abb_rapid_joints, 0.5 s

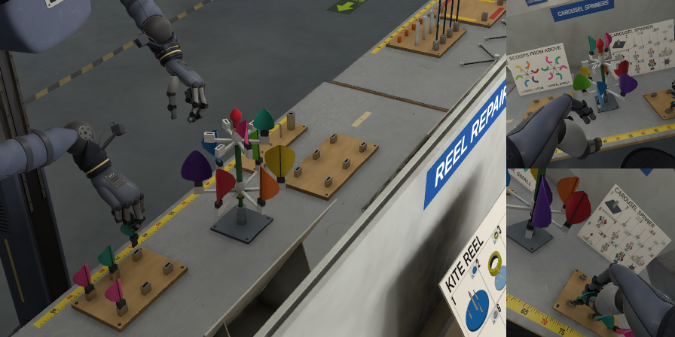R joints -9 27 -64 108 -35 -77 90, 258 -100 113, 0 0 -100, 96 -28 0, 0, tips 15 43 124, 24 52 126, 7 53 125, -10 40 59, -21 40 53. L joints -44 54 -13 125 17 -21 50, 257 218 209, -4 -42 -91, -100 9 0, 33, tips 15 -23 125, 23 -70 125, 6 -71 125, -10 -41 66, -22 -39 60. Torso joints 904. Base. Camera 983 -1290 1139, -29 78 -55, 95 31 -5
T_ROB_R: MoveAbsJ [-9.3,27.3,-63.6,107.8,-34.6,-76.6,90.4], vmax, fine, tool0;
T_ROB_R: g_MoveTo 0.0;
T_ROB_R: Set_thumb [14.7,42.7,124.3];
T_ROB_R: Set_index [23.7,51.9,125.9];
T_ROB_R: Set_middle [6.7,53.3,124.9];
T_ROB_R: Set_ring [-9.7,40.3,59.0];
T_ROB_R: Set_little [-21.2,39.8,53.1];
T_ROB_L: MoveAbsJ [-44.2,53.6,-13.5,124.6,16.9,-21.2,49.7], vmax, fine, tool0;
T_ROB_L: g_MoveTo 32.9;
T_ROB_L: Set_thumb [14.8,-22.8,124.6];
T_ROB_L: Set_index [23.4,-70.3,125.1];
T_ROB_L: Set_middle [6.2,-71.0,125.3];
T_ROB_L: Set_ring [-10.1,-40.5,65.9];
T_ROB_L: Set_little [-21.7,-39.5,59.7];
Set_torso [904.2];
Set_base [0.0,0.0,0.0];

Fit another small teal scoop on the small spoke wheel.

T_ROB_R: MoveAbsJ [-5.1,22.4,-61.9,121.1,-31.8,-91.4,77.5], vmax, fine, tool0;
T_ROB_R: g_MoveTo 0.4;
T_ROB_R: Set_thumb [17.5,59.3,118.0];
T_ROB_R: Set_index [21.3,42.0,121.8];
T_ROB_R: Set_middle [5.9,46.6,121.7];
T_ROB_R: Set_ring [-9.7,41.3,57.3];
T_ROB_R: Set_little [-21.3,41.2,51.1];
T_ROB_L: MoveAbsJ [-44.2,53.6,-13.6,124.5,16.9,-21.1,49.7], vmax, fine, tool0;
T_ROB_L: Set_thumb [14.7,-22.5,124.7];
T_ROB_L: Set_middle [6.1,-70.9,125.8];
T_ROB_L: Set_ring [-10.2,-40.6,65.9];
T_ROB_L: Set_little [-21.5,-39.5,59.7];
